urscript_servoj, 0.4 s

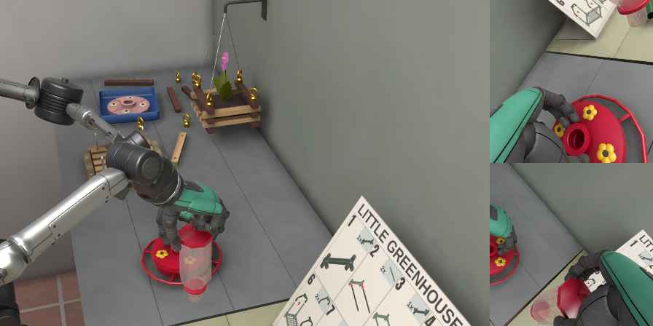R joints 133 92 -114 122 -94 64 -163, 460 -328 214, -1 2 -100, 96 27 0, 47, tips 15 16 124, 24 77 125, 6 80 125, -10 43 56, -22 41 51. L joints 71 10 -78 92 37 -70 46, 491 -142 52, 0 0 -100, -83 56 0, 43, tips 15 -15 124, 24 -72 125, 6 -73 125, -10 -43 56, -22 -42 51. Torso joints 230. Base. Camera 233 -1127 881, 31 79 -53, 93 -36 2
servoj([2.3253, 1.6011, -1.9816, 2.1230, -1.6325, 1.1219, -2.8502]) # right
rq_move(129) # right
set_thumb([0.015, 0.016, 0.124]) # right
set_index([0.024, 0.077, 0.125]) # right
set_middle([0.006, 0.080, 0.125]) # right
set_ring([-0.010, 0.043, 0.056]) # right
set_little([-0.022, 0.041, 0.051]) # right
servoj([1.2412, 0.1715, -1.3591, 1.5992, 0.6545, -1.2243, 0.8021]) # left
rq_move(141) # left
set_thumb([0.015, -0.015, 0.124]) # left
set_index([0.024, -0.072, 0.125]) # left
set_middle([0.006, -0.073, 0.125]) # left
set_ring([-0.010, -0.043, 0.056]) # left
set_little([-0.022, -0.042, 0.051]) # left
set_torso([0.230])
set_base([0.000, 0.000, 0.0000])

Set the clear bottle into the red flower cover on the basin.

servoj([2.3257, 1.5995, -1.9811, 2.1235, -1.6329, 1.1228, -2.8482]) # right
rq_move(170) # right
set_thumb([0.017, 0.045, 0.117]) # right
set_index([0.022, 0.063, 0.123]) # right
set_middle([0.006, 0.066, 0.121]) # right
set_ring([-0.010, 0.044, 0.056]) # right
set_little([-0.021, 0.041, 0.051]) # right
servoj([1.2209, 0.2081, -1.3089, 1.6179, 0.7170, -1.1855, 0.7838]) # left
rq_move(46) # left
set_thumb([0.015, 0.001, 0.125]) # left
set_index([0.023, -0.093, 0.125]) # left
set_middle([0.006, -0.093, 0.125]) # left
set_ring([-0.010, -0.041, 0.063]) # left
set_little([-0.022, -0.040, 0.055]) # left
set_base([0.000, 0.000, -0.0001])
